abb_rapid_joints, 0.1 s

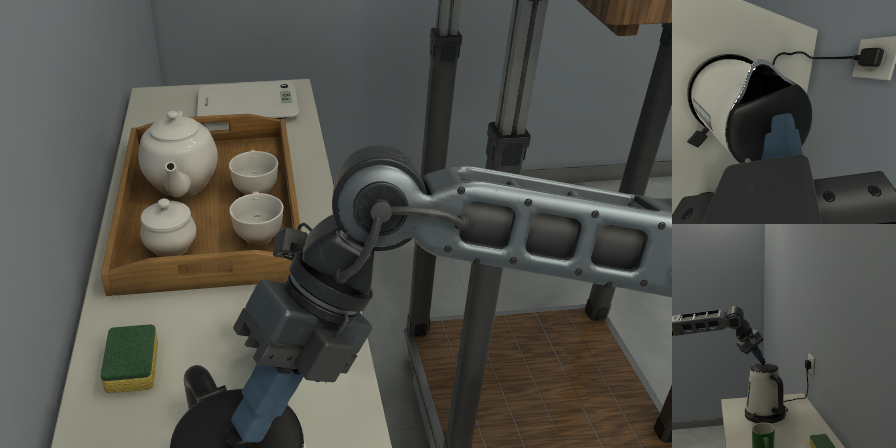R joints 27 100 84 74 103 72 54, 659 -679 254, 24 -50 -83, 31 -77 55, 0. Torso joints 227. Camera 1065 -659 756, -80 10 -59, 12 99 0
MoveAbsJ [27.1,100.0,83.9,73.7,102.7,71.7,53.8], vmax, fine, tool0;
g_MoveTo 0.0;
Set_torso [227.2];

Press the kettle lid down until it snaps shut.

MoveAbsJ [28.2,102.4,82.7,71.2,99.5,74.8,55.6], vmax, fine, tool0;
g_MoveTo 40.0;
Set_torso [226.3];
